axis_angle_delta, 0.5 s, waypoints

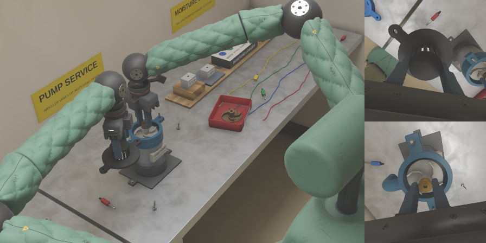R 839 -2 198, -1 0 -100, -97 -24 1, 26. L 718 155 256, 0 0 -100, 73 -69 -1, 55. Camera -331 654 1199, 66 -45 -60, -60 -79 -6

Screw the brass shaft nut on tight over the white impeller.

right position: 4.8 -8.9 3.1; rotation: 0.01 -0.01 1.00 42.0; gripper: 5.0
left position: 7.0 -9.5 0.4; rotation: -0.25 -0.96 -0.10 0.4; gripper: 4.5
